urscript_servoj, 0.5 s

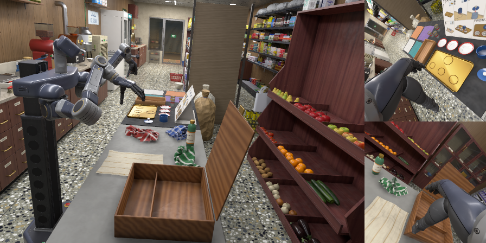R joints 38 105 -43 111 69 -111 62, 448 -131 393, 26 0 -97, 97 0 26, 96, tips 15 -12 123, 21 106 124, 4 106 125, -13 107 122, -28 104 102. L joints 86 97 -37 68 42 -112 21, 302 674 388, -11 4 -99, -41 -91 1, 96, tips 15 12 123, 21 -106 124, 4 -106 125, -13 -107 122, -28 -104 102. Torso joints 520. Base. Camera 665 -1398 745, 4 94 -33, 100 -1 8
servoj([0.6576, 1.8298, -0.7525, 1.9326, 1.1968, -1.9433, 1.0775]) # right
rq_move(0) # right
set_thumb([0.015, -0.012, 0.123]) # right
set_index([0.021, 0.106, 0.124]) # right
set_middle([0.004, 0.106, 0.125]) # right
set_ring([-0.013, 0.107, 0.122]) # right
set_little([-0.028, 0.104, 0.102]) # right
servoj([1.5077, 1.6895, -0.6490, 1.1831, 0.7277, -1.9605, 0.3637]) # left
rq_move(0) # left
set_thumb([0.015, 0.012, 0.123]) # left
set_index([0.021, -0.106, 0.124]) # left
set_middle([0.004, -0.106, 0.125]) # left
set_ring([-0.013, -0.107, 0.122]) # left
set_little([-0.028, -0.104, 0.102]) # left
set_torso([0.520])
set_base([0.000, 0.000, 0.0000])

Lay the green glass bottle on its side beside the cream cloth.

servoj([0.6569, 1.8332, -0.7502, 1.9285, 1.1987, -1.9446, 1.0758]) # right
servoj([1.5206, 1.6215, -0.6620, 1.3138, 0.9369, -1.9118, 0.5158]) # left
set_torso([0.518])
